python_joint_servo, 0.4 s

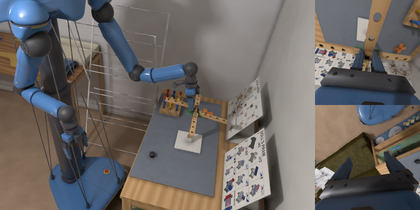R joints 8 -40 136 0 -88 0, 225 -236 973, 14 -2 -99, 14 99 0, 94. L joints 6 28 90 -2 -108 9, 613 275 1087, 16 4 -99, -26 97 0, 25. Torso joints 835. Base. Camera 927 -877 2004, -32 71 -63, 88 46 7
right.servo_j([0.136, -0.697, 2.374, -0.002, -1.539, 0.005])
right.gripper.move(0.094)
left.servo_j([0.100, 0.481, 1.566, -0.029, -1.883, 0.149])
left.gripper.move(0.025)
torso.move(0.835)
base.move(0.000, 0.000, 0.000)

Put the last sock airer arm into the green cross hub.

right.servo_j([0.139, -0.697, 2.374, -0.001, -1.539, 0.003])
left.servo_j([0.100, 0.471, 1.547, -0.027, -1.851, 0.149])
left.gripper.move(0.000)
